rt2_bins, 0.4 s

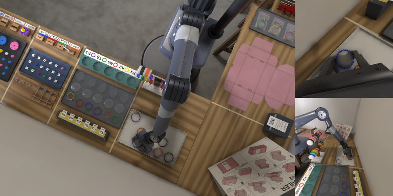R 729 8 20, 54 -35 -77, -54 -84 0, 64. Base. Camera 512 -11 1108, -6 -4 -100, -41 91 -1

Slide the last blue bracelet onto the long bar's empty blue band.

0 128 128 136 128 128 128 122 128 128 128
